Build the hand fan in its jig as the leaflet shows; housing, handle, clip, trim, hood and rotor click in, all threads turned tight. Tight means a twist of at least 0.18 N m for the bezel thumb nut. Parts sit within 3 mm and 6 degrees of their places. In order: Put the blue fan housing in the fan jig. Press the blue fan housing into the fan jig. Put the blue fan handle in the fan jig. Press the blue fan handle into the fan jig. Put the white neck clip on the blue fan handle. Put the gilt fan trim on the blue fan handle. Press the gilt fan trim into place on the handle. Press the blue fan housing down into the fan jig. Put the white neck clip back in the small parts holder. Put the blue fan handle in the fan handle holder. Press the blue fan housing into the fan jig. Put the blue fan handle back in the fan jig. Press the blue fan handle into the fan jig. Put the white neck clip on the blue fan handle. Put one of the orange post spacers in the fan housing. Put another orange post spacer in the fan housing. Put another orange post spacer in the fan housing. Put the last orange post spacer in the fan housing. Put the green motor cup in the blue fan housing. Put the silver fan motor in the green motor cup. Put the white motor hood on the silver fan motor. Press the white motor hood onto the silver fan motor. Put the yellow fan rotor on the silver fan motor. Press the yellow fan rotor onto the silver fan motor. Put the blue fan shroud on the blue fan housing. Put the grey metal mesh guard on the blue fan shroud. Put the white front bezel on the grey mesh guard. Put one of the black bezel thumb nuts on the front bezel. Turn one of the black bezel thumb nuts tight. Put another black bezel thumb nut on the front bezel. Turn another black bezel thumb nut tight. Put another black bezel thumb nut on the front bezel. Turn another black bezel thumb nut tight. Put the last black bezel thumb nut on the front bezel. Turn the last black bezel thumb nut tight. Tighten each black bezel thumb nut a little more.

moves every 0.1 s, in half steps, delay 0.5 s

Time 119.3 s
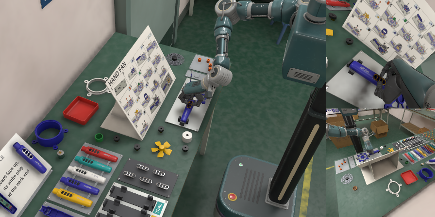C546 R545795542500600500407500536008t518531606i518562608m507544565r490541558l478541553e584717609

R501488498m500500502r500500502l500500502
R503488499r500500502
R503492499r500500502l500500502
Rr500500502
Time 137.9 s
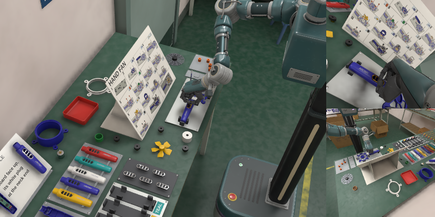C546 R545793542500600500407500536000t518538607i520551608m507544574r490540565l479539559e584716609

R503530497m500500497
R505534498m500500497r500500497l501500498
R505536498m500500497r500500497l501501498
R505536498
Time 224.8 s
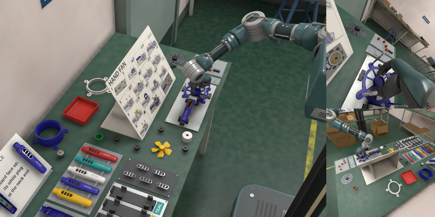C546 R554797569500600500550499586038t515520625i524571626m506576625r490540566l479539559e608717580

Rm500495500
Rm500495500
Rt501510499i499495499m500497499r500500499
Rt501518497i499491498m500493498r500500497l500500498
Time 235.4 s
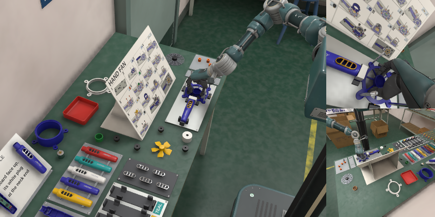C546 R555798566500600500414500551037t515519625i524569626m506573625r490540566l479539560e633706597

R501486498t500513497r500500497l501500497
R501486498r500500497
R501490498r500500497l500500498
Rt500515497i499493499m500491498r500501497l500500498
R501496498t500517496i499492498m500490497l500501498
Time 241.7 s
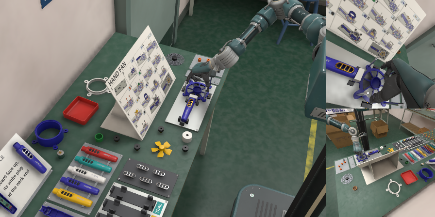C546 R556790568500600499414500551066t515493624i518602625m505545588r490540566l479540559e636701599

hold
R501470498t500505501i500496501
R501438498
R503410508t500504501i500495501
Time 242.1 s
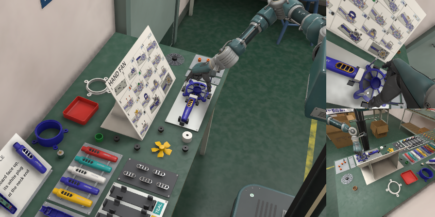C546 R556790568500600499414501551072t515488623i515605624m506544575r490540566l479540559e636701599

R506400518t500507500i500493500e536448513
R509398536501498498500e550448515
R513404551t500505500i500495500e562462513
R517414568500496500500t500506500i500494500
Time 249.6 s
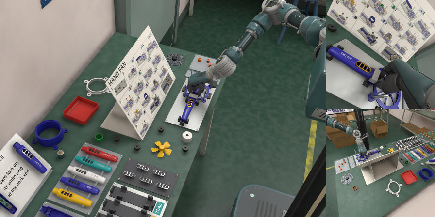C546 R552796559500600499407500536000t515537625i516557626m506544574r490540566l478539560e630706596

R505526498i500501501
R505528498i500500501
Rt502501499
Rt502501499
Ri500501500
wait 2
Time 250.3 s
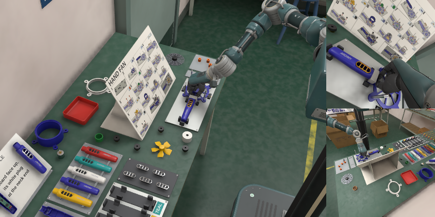C546 R552796558500600499407500537000t515537625i516558626m506544574r490540566l478539560e629706596

Rt502503500
Rt501506498i501495498
R505518498t501513496i502487495m500500497r500500497l500500497
R503506499t502519493i504480492l501500497e497492501
R497490501m500500497r500500497
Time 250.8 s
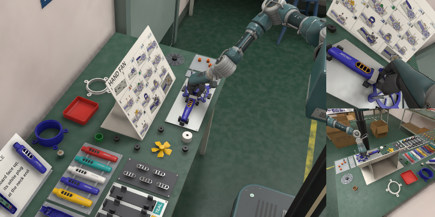C546 R552796559499600500407499537000t515536624i516556625m506544574r490540566l478539560e630706596

R496476498m500500497r500500497l501501498
R502464496t500497501i498507502m500500503r500500502l500500502
R503464497i497507502r500500502l500500502
R503474499r500501503l500499503
R501482498t500498501i498502501r500500502
R501490498
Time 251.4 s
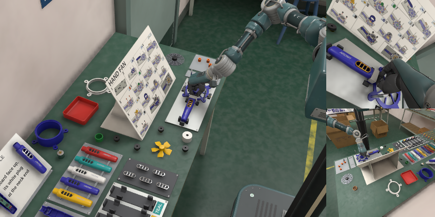C546 R552796559501600499407501537000t515541623i520550624m506544571r490540563l479539557e629705596

Ri499500500
R501500498
hold
hold
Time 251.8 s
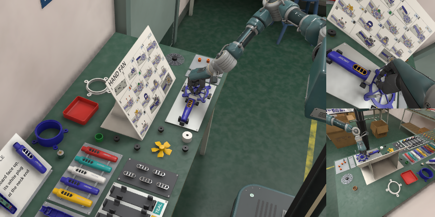C546 R552790559500600500407501537000t515538624i518556625m506544574r490540565l479539559e631702597

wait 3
R502500496
hold
hold
R501500498
R501496498
R502472496
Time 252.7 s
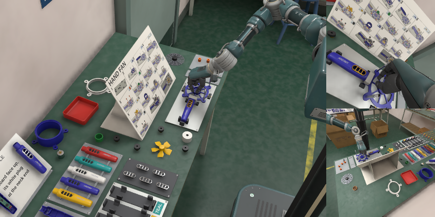C546 R552789559501600500407501537000t515537624i516556626m506544574r490540566l479539559e631701597

R499448493500502500500e506470507
R492452477500504500500
R488480462500508500500
R489516465
R495540481
R500540494
R502528496
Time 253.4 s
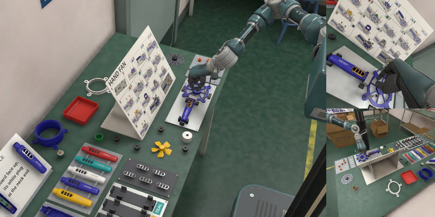C546 R552784558500600499407501537000t515537624i516556626m506544574r490540566l479539559e632699598

R502512496
R502504496
hold
hold
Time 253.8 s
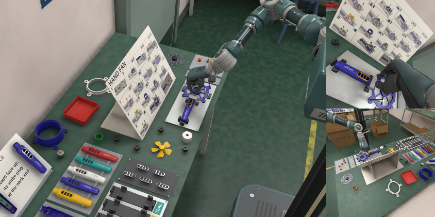C546 R549785553501600499408501540000t515537624i516556626m506544574r490540566l479539559e626701595

Rt500495500i499505500
Rt500489500i499511500
Rt500485500i499516500
Rt500484500i499516500
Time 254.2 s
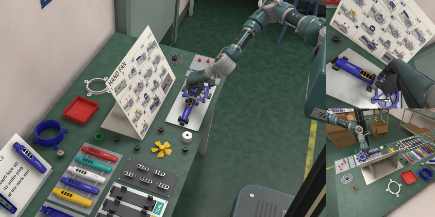C546 R549789552500600499408501540000t515537624i516556626m506544574r490540566l479539559e625703595

hold
hold
hold
hold
hold
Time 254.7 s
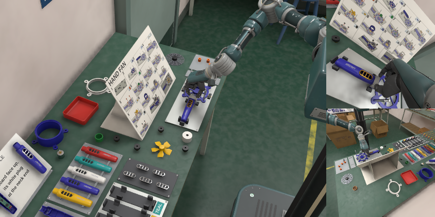C546 R549789553500600499408501540016t515525625i515569626m506544574r490540566l479539559e625703595

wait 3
R501510498
R501522498500502500500e493508495
R501524498e492508494
R501520498
hold
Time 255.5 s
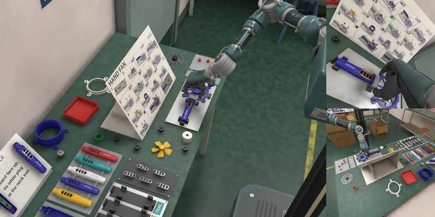C546 R549789553500600499408501540029t515517624i515577626m506544574r490540566l479539559e625703595

hold
R502498496
hold
hold
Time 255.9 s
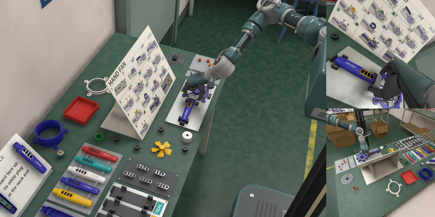C546 R549793553501600499409501541029t515517624i515577626m506544574r490540566l479539559e624704594

Rt500506500i500494500
hold
Rt500506500i500494500
Rt500505500i500494500
Rt500500499i500498500
Rt500506498i501492498m500500499r500500499
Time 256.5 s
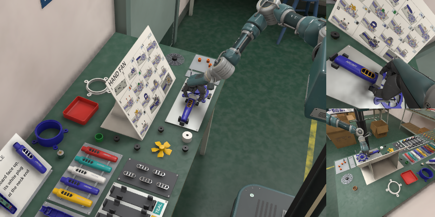C546 R549794553500600499409501541028t515517624i515576626m506544574r490540566l479539559e624705594

Rt501513497i502486496m500500497r500500497l500500498
Rt501518496i502483495l501500497
R501494498m500500497r500500497
R503488499m500500497r500500497l501501497
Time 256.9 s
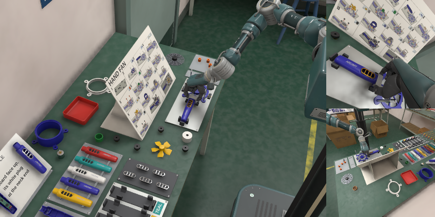C546 R549794553500600499409501541020t515523625i515571626m506544574r490540566l479539559e624705594

R502478501m500500497r500500497
R502470501m500500497r500500497l500500498
R501466498t502517496m500500497r500500497l500500498
R501470498
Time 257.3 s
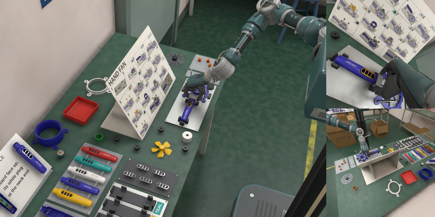C546 R549794553500600499409501541018t515523624i515569625m506544572r490540563l479539557e624705594

R501480498m500500497r500501498l500501498
hold
hold
Rm500501498r499501499l500501499
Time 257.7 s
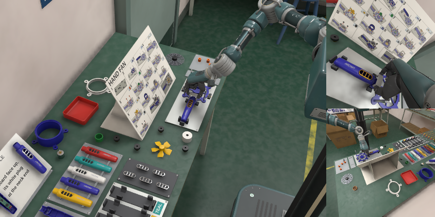C546 R550789553500600499409501541018t515523624i515569625m506544568r491540560l479539554e625703595

hold
hold
R503470499t501517496r500501499l500501499
R504440500e513466510
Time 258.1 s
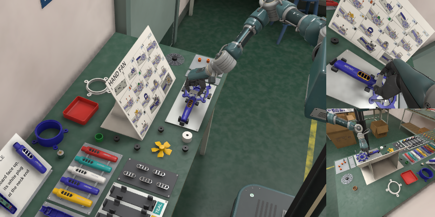C546 R550786553500600499409501541018t515523624i515569625m506544564r490541557l479541552e626701595

R514414508e530452517
R522408514500498500500e545448521
R526420520
R526442520498498499500
R521464513
R512476507
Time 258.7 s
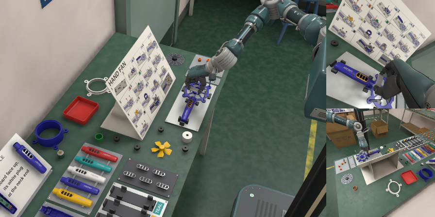C546 R550780553500600499409501541019t515523624i515569625m506545563r490542556l478542551e628698596

hold
R503496499
hold
hold
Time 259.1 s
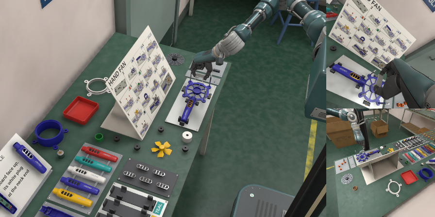C546 R555764557500600499408501540019t515523624i515569625m506545563r490542556l478542551e637690600

B501498500
B505491500
B511481500
B518470500
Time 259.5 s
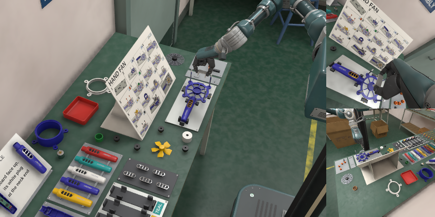C546 R556761558500600498408501540019t515523624i515569625m506545563r490542556l478542551e640689601

B522462500
B526456500
B527453500
B527453499
B526455499
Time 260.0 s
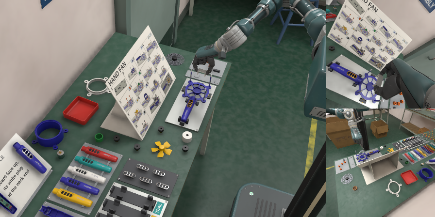C546 R556761561500600498408501540019t515523624i515569625m506545563r490542556l478542551e640689604

B523460500
B520467500
B514475500
B509485500
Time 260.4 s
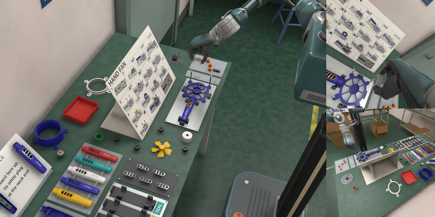C546 R552762582500600498408501540019t515523624i515569625m506545563r490542556l478542551e636689624

hold
hold
hold
hold
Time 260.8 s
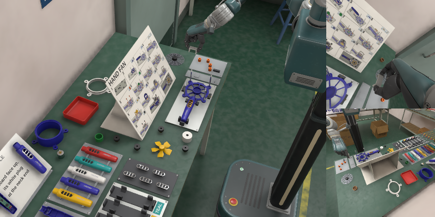C546 R549762602500600498408501540019t515523624i515569625m506545563r490542556l478542551e633689644

hold
hold
hold
hold
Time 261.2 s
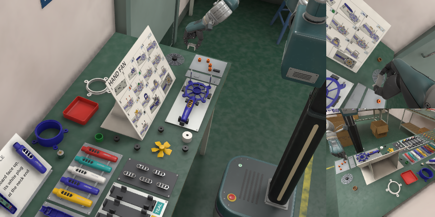C546 R548761606500600498408501540019t515523624i515569625m506545563r490542556l478542551e632689648

R513522505
R523550516
R536576528497500501500t500517496i503484496r500501500
R539586532
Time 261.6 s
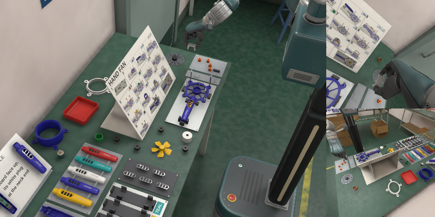C546 R548761606500600498408501540019t515523624i515569625m506545563r490542556l478542551e632689648

R543592531497498501500e538532503
R540588530497498501500e530524502
R535574525
R526556520
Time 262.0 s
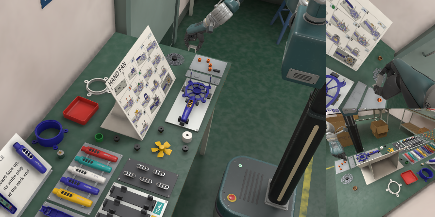C546 R551766607500600498408501540019t515523624i515569625m506545563r490542556l478542551e635691648

R517534511
R511520505
R504508502500500500500
hold
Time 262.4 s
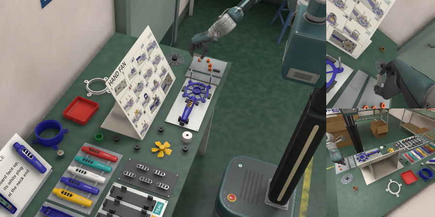C546 R559784614500600496408501539019t514523624i516569625m506545563r490543556l478542551e642697649

hold
R502498496t503517496
hold
hold
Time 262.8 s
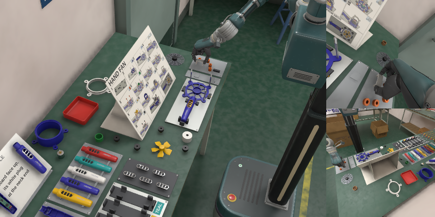C546 R563793617500600496408501539019t514523624i516569625m506545563r490543556l478542551e644700649

hold
R501506498499502502500
R499510497
R500512496497504501500
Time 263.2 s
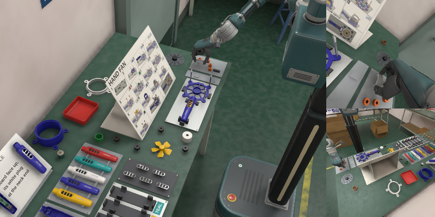C546 R563794618500600495408501539019t514523624i516569625m506545563r490543556l478542551e644700649

R499510497
R501510498500504500500
R501508498500504500500
hold
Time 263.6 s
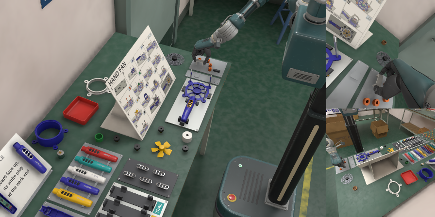C546 R563794618499600495408501539019t515523624i516569625m506545563r490543556l478542551e644701649

hold
R502500496
hold
hold
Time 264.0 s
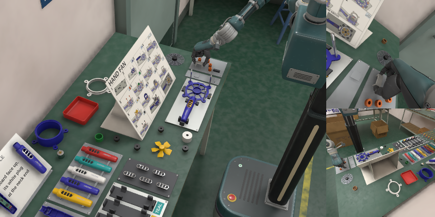C546 R563797617499600494409501541019t515523624i516569625m506545563r490543556l478542551e643702649

hold
Rt501509498i501492498
Rt500501500i500499500
Rt500499500i500501500
Rt500498500i500501500
Rt500498500i500502500
Rt500497500i500502500
Rt500496500i500505500m500499504r500499502l500498503
Rt500497500m500499506r500498506
Rm500500506r500499505l501498506
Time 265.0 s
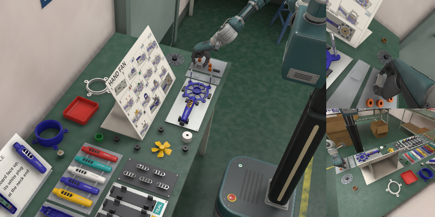C546 R563797617499600494409501542022t515521624i515571625m506545563r490543556l478542551e643703649

Rm500500506r500499503l500500504
Rm500500505r500500502l500500502
Rm500499504r500500502l500500502
Rr500500502
Rm500500501r500500502
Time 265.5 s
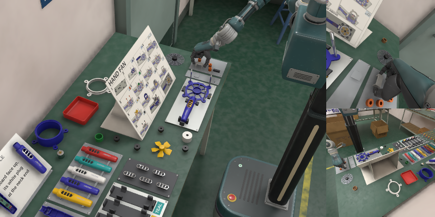C546 R563797617499600494409501542027t515518624i515576625m506544567r490541560l478540553e643703649

Rr500500502l501500501
R501488498
R501468498r500499501l500500501
R501458498r500499501
R501464498
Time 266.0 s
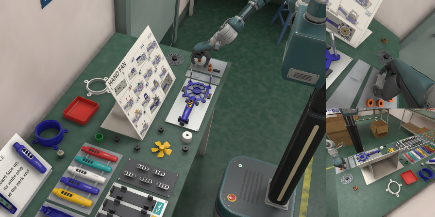C546 R563797617499600494409501542028t515517624i515576625m506543574r490541564l478540558e643703649

R499478497
hold
R501498498
hold
hold
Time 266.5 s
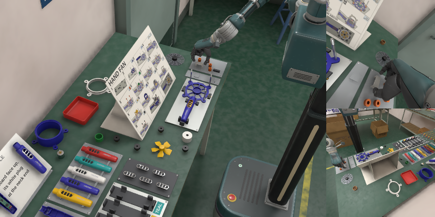C546 R563793617499600494409501542028t515517624i515576625m506544574r490540566l478540559e645701649

Rt500499500i500502500m500500501
Rt500493502i501509502m499501512
Rt500483502i504517502m498513534
Rt500476499i505523499m499544547
Rt500479497i506519497m501557537
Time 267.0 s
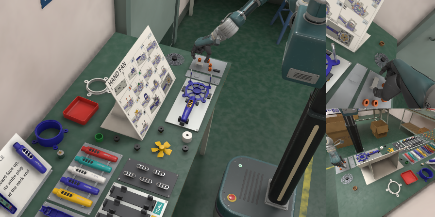C546 R563790617499600494409501542028t515517624i515576625m506544574r490540566l478540559e646700649

Rt500487497i505512497m502541516
Rm501525501
hold
Rm500507499
hold
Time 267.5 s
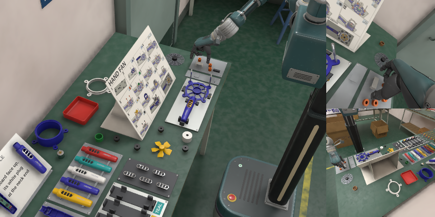C546 R563790617499600494409501542060t515501626i519594627m505557610r490540566l478540559e646700649

hold
hold
hold
hold
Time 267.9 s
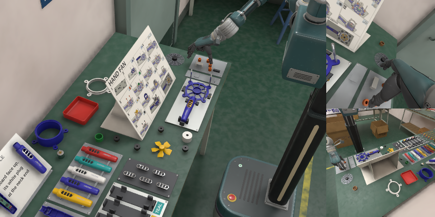C546 R563790617499600494409501542096t515488623i523605625m506604625r490540566l478540559e646700649

hold
R502494496t500502501i500499500m500499500
R500470494t500511501i500494500m500493500e506484502
R496444483502500501500t500516501i500489500m500488500e507478503
R491432455502498501500t500512500m500487500e489482500
R484438424t500507500i500490499m500488500e460490496
R478454402503496499500i500488500m500488500e431496493
R476470392t500502498i500487500m500488500e407504483
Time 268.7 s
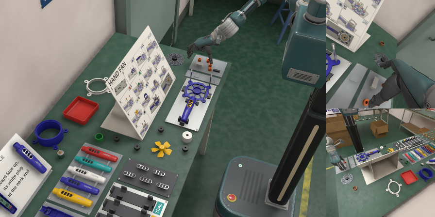C546 R563789617499600494409501542096t515489623i523602626m506606625r490540566l478540559e646700649

R476480388503496499500t500508499i500494500m500494500e400512475
R476480388t500512500i500496500m500495500e397512467
R477480389503498499500t500503500m500499500e395512460
R477480389503496499500t500506500i500494500m500495499r500500499l501500499e392512446
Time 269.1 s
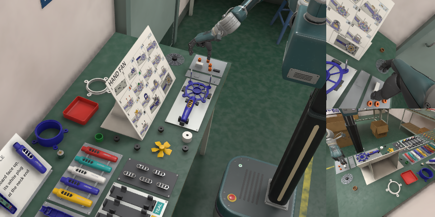C546 R560776607498600495409500542070t515504625i523589625m506590625r490540566l478540559e643696649

R477482389t500503500i500499500m500498500r499500500l501499500e396508439
R475482390502496501500t500506500i500498500m500498500
R475482390t500501500i500502500r500500501
R477484389503498499500e412514415
